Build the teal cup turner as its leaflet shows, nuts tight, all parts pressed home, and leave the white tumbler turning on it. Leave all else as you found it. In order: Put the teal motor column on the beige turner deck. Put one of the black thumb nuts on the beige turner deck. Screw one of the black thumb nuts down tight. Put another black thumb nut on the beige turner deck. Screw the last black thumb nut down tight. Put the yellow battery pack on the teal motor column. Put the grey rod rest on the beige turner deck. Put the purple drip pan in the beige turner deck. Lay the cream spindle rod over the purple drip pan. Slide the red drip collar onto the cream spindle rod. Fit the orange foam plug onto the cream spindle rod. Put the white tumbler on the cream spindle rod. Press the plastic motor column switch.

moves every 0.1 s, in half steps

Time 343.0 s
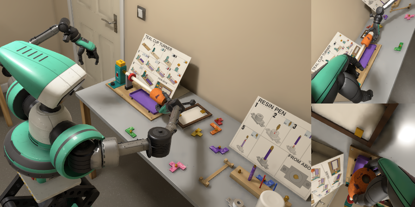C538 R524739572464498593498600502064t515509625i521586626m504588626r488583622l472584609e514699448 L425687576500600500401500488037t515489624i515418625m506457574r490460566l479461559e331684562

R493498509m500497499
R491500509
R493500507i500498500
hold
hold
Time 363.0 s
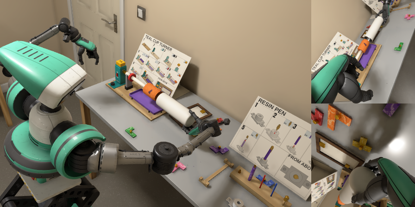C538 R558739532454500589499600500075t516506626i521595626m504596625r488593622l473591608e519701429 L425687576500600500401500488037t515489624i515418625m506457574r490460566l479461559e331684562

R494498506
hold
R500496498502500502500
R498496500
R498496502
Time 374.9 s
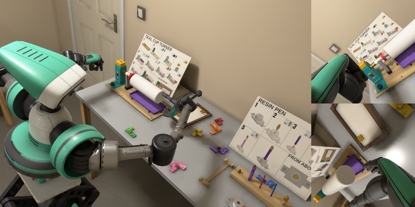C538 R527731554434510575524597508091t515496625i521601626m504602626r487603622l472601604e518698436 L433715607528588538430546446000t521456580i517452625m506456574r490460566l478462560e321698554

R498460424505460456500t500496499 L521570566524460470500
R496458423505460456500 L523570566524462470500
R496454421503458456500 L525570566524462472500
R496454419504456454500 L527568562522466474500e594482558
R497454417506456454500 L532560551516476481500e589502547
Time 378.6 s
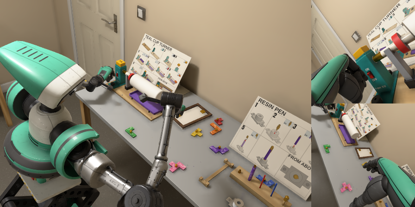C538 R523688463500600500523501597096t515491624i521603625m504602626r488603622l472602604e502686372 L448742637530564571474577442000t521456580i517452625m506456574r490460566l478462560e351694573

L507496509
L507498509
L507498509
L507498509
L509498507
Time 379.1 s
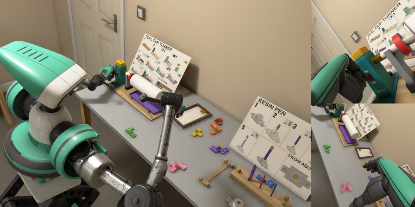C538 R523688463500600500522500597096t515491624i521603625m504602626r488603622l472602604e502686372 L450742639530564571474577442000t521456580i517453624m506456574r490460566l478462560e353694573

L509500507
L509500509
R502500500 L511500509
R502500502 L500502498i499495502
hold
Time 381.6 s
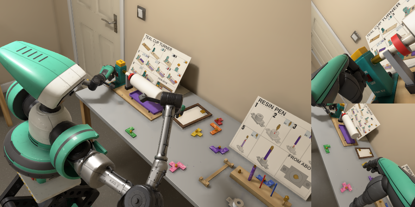C538 R523688463500600500523500597096t515491624i521603625m504602626r488603622l472602604e502686372 L450742639530564571474577442000t521456580i517452624m506456574r490460566l478462560e354694573

L470480474500502500500
L455464454496508506500i499497501
L451448438491516513500i501505499
L456434428484528521500i501507498
L466428423480536526500i501506498
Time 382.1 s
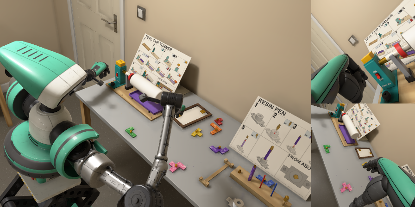C538 R523688463500600500523501597096t515491624i521603625m504602626r488603622l472602604e502686372 L440730624532573561458568440000t521456580i517450625m506456574r490460566l478462560e335693565

L472424424478540528500
L474424424478540528500
L476424426478540528500
L476424426478540528500
L476424424476540528500
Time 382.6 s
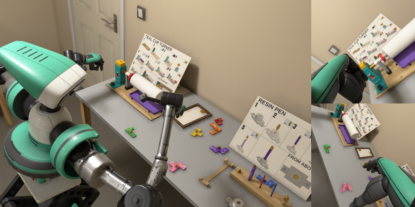C538 R523688463500600500523501597096t515491624i521603625m504602626r488603622l472602604e502686372 L434714606528588538428546448000t521456580i517452624m506456574r490460566l478462560e320694554

L474424422476542530500
L474424420476544530500
L474424420476542530500
L476426422476540530500
L478430428478540530500
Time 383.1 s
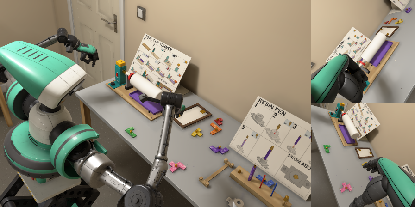C538 R523688463500600500523501597096t515491624i521603625m504602626r488603622l472602604e502686372 L426694583511599509404513474000t521456580i517452624m506456574r490460566l478462560e324690558

L481442440482532525500
L485458457487522517500
L492476475491512511500
L497490492496506506500
L500498498
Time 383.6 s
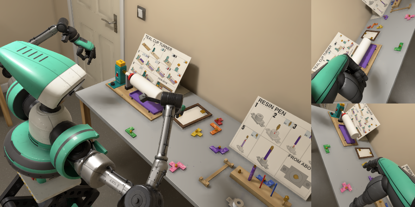C538 R523688463500600500522501597096t515491624i521603625m504602626r488603622l472602604e502686372 L423687575501600500401501488000t521456580i517452624m506456574r490460566l478462560e330686562

L500500500
hold
Li500499500
Lt500500509i499490503m500500505r500500502
Lt498509530i499472505m499494525r499501516l500502506
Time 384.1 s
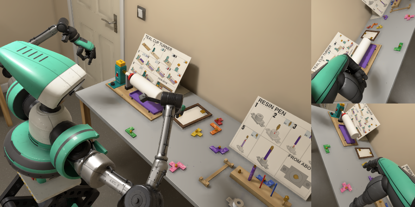C538 R523688463500600500523501597096t515491624i521603625m504602626r488603622l472602604e502686372 L424687575500600500401500488000t521456582i517449625m506456575r490460566l478462560e330686562

Lt496534542i502454502m498469545r498487541l500497529
Lt495550532i503457497m498443542r497457552l496471546
Lt497543513i504474496m499445523r498440537l492444537
Lt498526500i503486497m500473507r499452514l494442513
Li502491497m500488499r500477500l500463495
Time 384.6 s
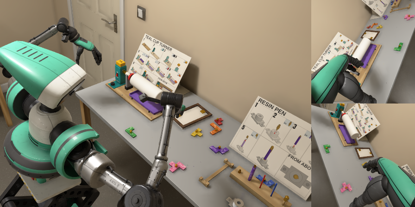C538 R523688463500600500523501597096t515491624i521603625m504602626r488603622l472602604e502686372 L424687575500600500401500488095t515509624i520400626m504398626r487402623l471406607e330686562

Lt499505499m500495499r500488498l502487495
Ll501494497
Lt500501500r500495499l500496498
hold
hold
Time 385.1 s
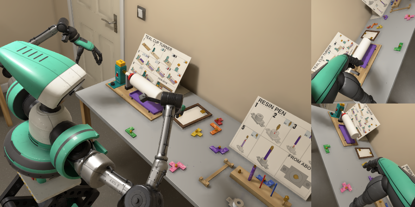C538 R523688463500600500523501597096t515491624i521603625m504602626r488603622l472602604e502686372 L424687575500600500401500488096t515513623i521399626m504393625r487393622l472396602e330686562

hold
hold
hold
hold
hold
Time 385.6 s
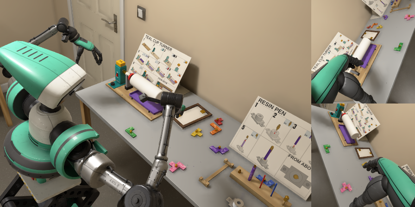C538 R523688463500600500523501597096t515491624i521603625m504602626r488603622l472602604e502686372 L424687575500600500401501488096t515512623i521399626m504393625r487393621l472396602e330686562

hold
hold
hold
hold
hold
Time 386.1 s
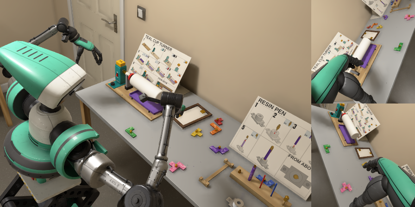C538 R523688463500600500523501597096t515491624i521603625m504602626r488603622l472602604e502686372 L424687575500600500401500488096t515512623i521399626m504393625r487393621l472396602e330686562

hold
hold
hold
hold
hold
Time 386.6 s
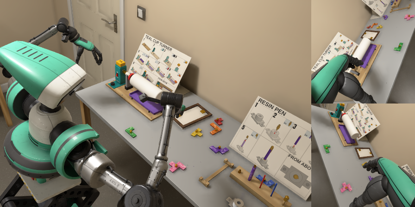C538 R523688463500600500523501597096t515491624i521603625m504602626r488603622l472602604e502686372 L424687575500600500401500488096t515512623i521399626m504393625r487393621l472396602e330686562

hold
hold
hold
hold
hold
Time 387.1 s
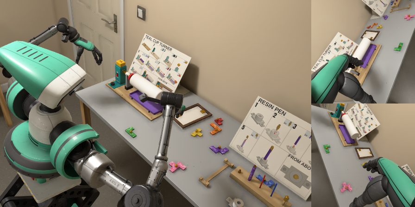C538 R523688463500600500523501597096t515491624i521603625m504602626r488603622l472602604e502686372 L424687575500600500401500488096t515512623i521399626m504393625r487393621l472396602e330686562

hold
hold
hold
hold
hold
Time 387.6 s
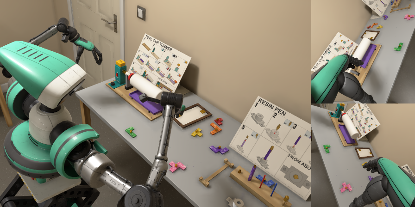C538 R523688463500600500523501597096t515491624i521603625m504602626r488603622l472602604e502686372 L424687575500600500401500488096t515512623i521399626m504393625r487393621l472396602e330686562

hold
hold
hold
hold
hold
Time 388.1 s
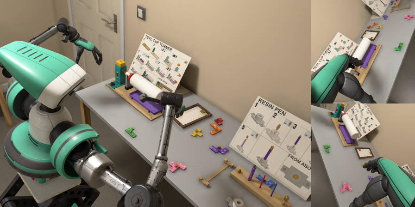C538 R523688463500600500523501597096t515491624i521603625m504602626r488603622l472602604e502686372 L424687575500600500401500488096t515512623i521399626m504393625r487393621l472396602e330686562

hold
hold
hold
hold
hold
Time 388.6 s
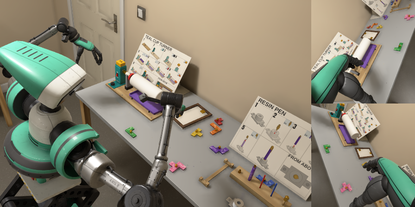C538 R523688463500600500523501597096t515491624i521603625m504602626r488603622l472602604e502686372 L424687575500600500401500488096t515512623i521399626m504393625r487393621l472396602e330686562

hold
hold
hold
hold
hold
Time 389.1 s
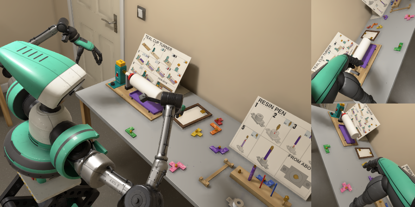C538 R523688463500600500523501597096t515491624i521603625m504602626r488603622l472602604e502686372 L424687575500600500401500488096t515512623i521399626m504393625r487393621l472396602e330686562

hold
hold
hold
hold
hold
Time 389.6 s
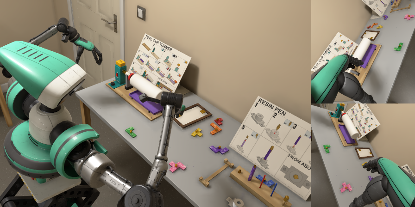C538 R523688463500600500523501597096t515491624i521603625m504602626r488603622l472602604e502686372 L424687575500600500401500488096t515512623i521399626m504393625r487393621l472396602e330686562

hold
hold
hold
hold
hold
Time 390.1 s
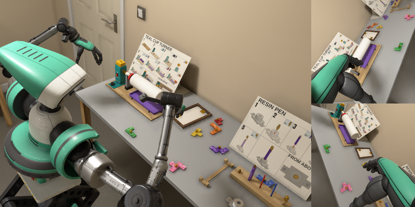C538 R523688463500600500523501597096t515491624i521603625m504602626r488603622l472602604e502686372 L424687575500600500401500488096t515512623i521399626m504393625r487393621l472396602e330686562

hold
hold
hold
hold
hold
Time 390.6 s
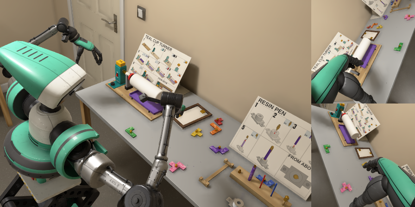C538 R523688463500600500523501597096t515491624i521603625m504602626r488603622l472602604e502686372 L424687575500600500401500488096t515512623i521399626m504393625r487393621l472396602e330686562

hold
hold
hold
hold
hold
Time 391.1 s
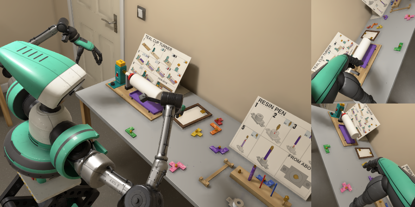C538 R523688463500600500523501597096t515491624i521603625m504602626r488603622l472602604e502686372 L424687575500600500401500488096t515512623i521399626m504393625r487393621l472396602e330686562

hold
hold
hold
hold
hold
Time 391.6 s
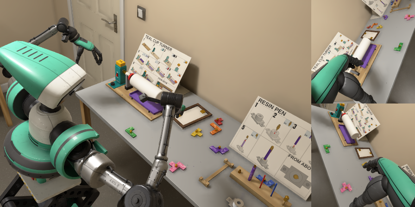C538 R523688463500600500523501597096t515491624i521603625m504602626r488603622l472602604e502686372 L424687575500600500401500488096t515512623i521399626m504393625r487393621l472396602e330686562

hold
hold
hold
hold
hold
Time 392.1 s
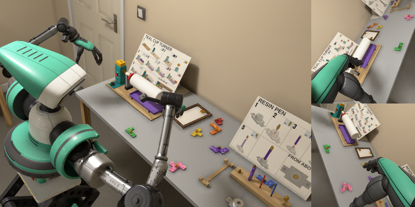C538 R523688463500600500523501597096t515491624i521603625m504602626r488603622l472602604e502686372 L424687575500600500401500488096t515512623i521399626m504393625r487393621l472396602e330686562

hold
hold
hold
hold
hold
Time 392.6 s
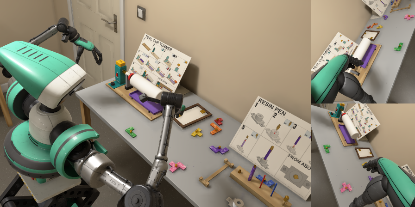C538 R523688463500600500523501597096t515491624i521603625m504602626r488603622l472602604e502686372 L424687575500600500401500488096t515512623i521399626m504393625r487393621l472396602e330686562

hold
hold
hold
hold
hold
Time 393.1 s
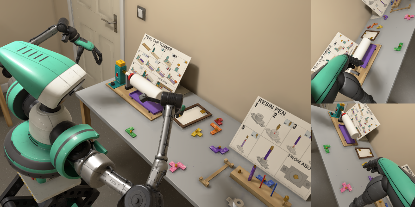C538 R523688463500600500523501597096t515491624i521603625m504602626r488603622l472602604e502686372 L424687575500600500401500488096t515512623i521399626m504393625r487393621l472396602e330686562

hold
hold
hold
hold
hold
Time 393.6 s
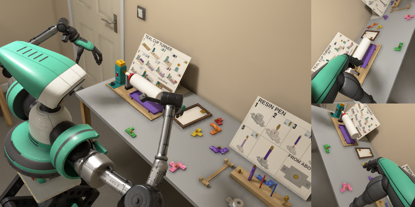C538 R523688463500600500523501597096t515491624i521603625m504602626r488603622l472602604e502686372 L424687575500600500401500488096t515512623i521399626m504393625r487393621l472396602e330686562

hold
hold
hold
hold
hold
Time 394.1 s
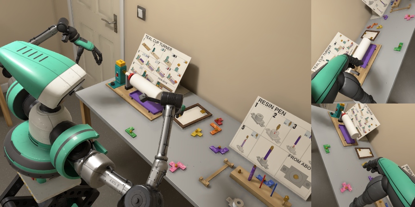C538 R523688463500600500523501597096t515491624i521603625m504602626r488603622l472602604e502686372 L424687575500600500401500488096t515512623i521399626m504393625r487393621l472396602e330686562

hold
hold
hold
hold
hold
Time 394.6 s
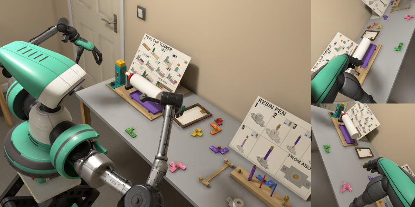C538 R523688463500600500523501597096t515491624i521603625m504602626r488603622l472602604e502686372 L424687575500600500401500488096t515512623i521399626m504393625r487393621l472396602e330686562

hold
hold
hold
hold
hold
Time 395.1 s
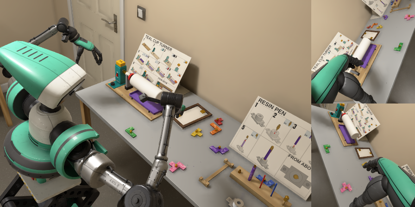C538 R523688463500600500523501597096t515491624i521603625m504602626r488603622l472602604e502686372 L424687575500600500401500488096t515512623i521399626m504393625r487393621l472396602e330686562

hold
hold
hold
hold
hold
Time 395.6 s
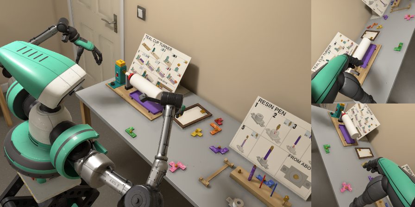C538 R523688463500600500523501597096t515491624i521603625m504602626r488603622l472602604e502686372 L424687575500600500401500488096t515512623i521399626m504393625r487393621l472396602e330686562

hold
hold
hold
hold
hold
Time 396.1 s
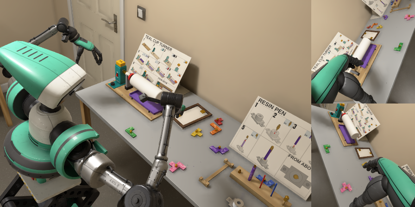C538 R523688463500600500523501597096t515491624i521603625m504602626r488603622l472602604e502686372 L424687575500600500401500488096t515512623i521399626m504393625r487393621l472396602e330686562

hold
hold
hold
hold
hold
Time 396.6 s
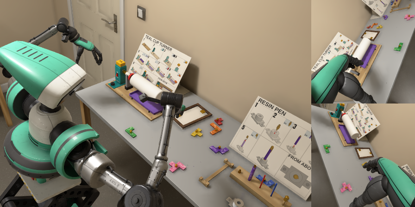C538 R523688463500600500523501597096t515491624i521603625m504602626r488603622l472602604e502686372 L424687575500600500401500488096t515512623i521399626m504393625r487393621l472396602e330686562

hold
hold
hold
hold
hold
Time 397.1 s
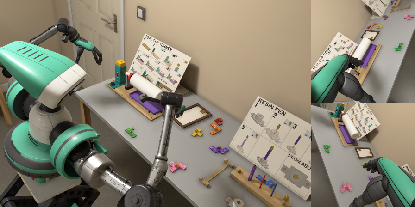C538 R523688463500600500523501597096t515491624i521603625m504602626r488603622l472602604e502686372 L424687575500600500401500488096t515512623i521399626m504393625r487393621l472396602e330686562

hold
hold
hold
hold
hold
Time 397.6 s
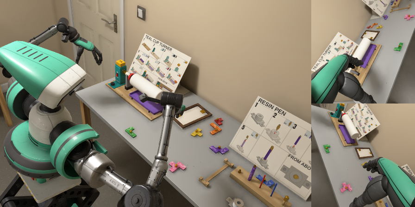C538 R523688463500600500523501597096t515491624i521603625m504602626r488603622l472602604e502686372 L424687575500600500401500488096t515512623i521399626m504393625r487393621l472396602e330686562

done
